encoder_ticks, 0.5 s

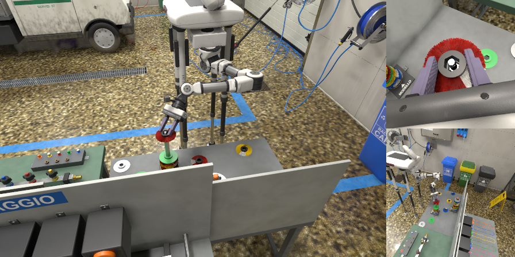R joints -30 94 85 121 -55 -57 124, 714 -342 334, 53 -58 -62, -74 -68 -1, 42. Torso joints 668. Base. Camera 1588 -380 1079, -75 15 -65, 21 98 -2
1711,3121,3020,3422,1419,1400,3463,42,668,0,0,2048

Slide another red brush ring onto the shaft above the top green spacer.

1710,3058,3093,3427,1524,1420,3438,32,668,0,0,2048
